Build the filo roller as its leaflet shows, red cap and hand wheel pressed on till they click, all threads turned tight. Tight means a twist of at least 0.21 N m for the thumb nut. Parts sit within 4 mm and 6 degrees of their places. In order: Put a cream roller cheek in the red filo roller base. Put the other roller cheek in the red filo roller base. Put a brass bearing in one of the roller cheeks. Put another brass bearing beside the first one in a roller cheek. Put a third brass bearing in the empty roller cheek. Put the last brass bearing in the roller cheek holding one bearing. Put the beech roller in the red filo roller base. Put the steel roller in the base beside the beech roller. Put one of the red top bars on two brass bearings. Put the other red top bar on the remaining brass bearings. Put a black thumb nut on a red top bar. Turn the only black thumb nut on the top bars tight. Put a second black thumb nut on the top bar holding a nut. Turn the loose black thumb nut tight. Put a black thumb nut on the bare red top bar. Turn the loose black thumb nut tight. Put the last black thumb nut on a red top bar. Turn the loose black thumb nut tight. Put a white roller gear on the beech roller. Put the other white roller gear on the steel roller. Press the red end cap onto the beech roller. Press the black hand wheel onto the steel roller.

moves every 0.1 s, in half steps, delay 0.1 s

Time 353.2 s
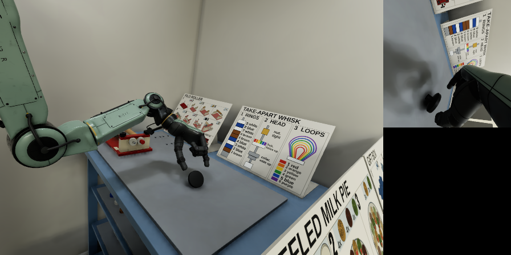C514 R516566402531579447586501551048t519510648i520602650m508553590r486548580e417543354

R513494478546500524500
R510498482535500520500
R506498489522500513500
R503500497511500506500
hold
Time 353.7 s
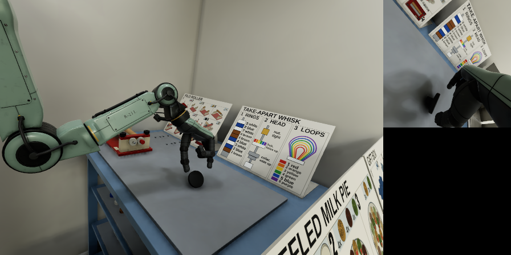C514 R517566399517594471586500551048t519510648i520602650m508553590r486548580e419544351

hold
R497510493502504500500
R495522487504508501500
R494534489
R497538497502502500500
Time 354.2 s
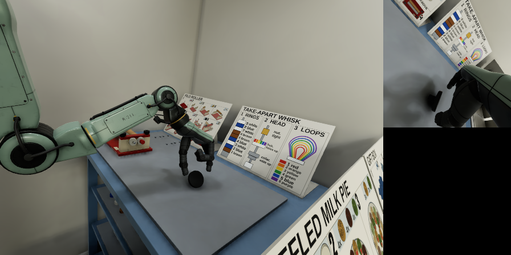C514 R516571397516595473588499548048t519510648i520602650m508553590r486548580e417544349

R498536500
R500528500
R500514500
hold
hold
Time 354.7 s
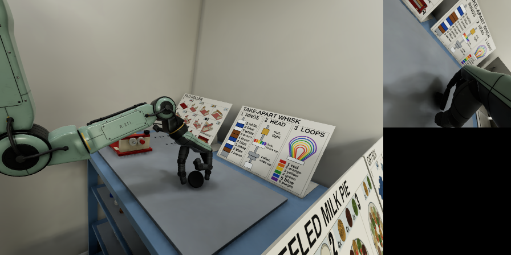C514 R516577397515595473588500547048t519510648i520602650m508553590r486548580e415545348

R500500500
Rt500503500i500497500
Rt500507500i500494500
hold
Rt500505500i500494500
Rt500504500i500495500
Rt500504500i500495500
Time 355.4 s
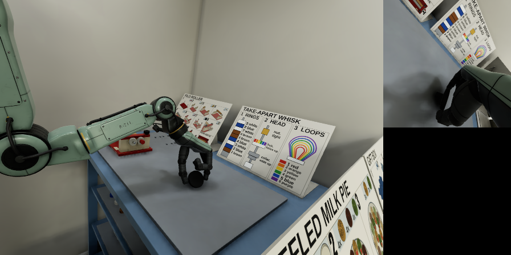C514 R516577397515595473588499547038t519517649i520596650m508553590r486548580e415545348

Rt500504500i500496500
Rt500499500i500501500
Rt501512499i501487499m500500498r500500498
Rt502527494i503473494m500499496r500500496
Rt504539489i506462489
Ri506464489m500500496r500500496
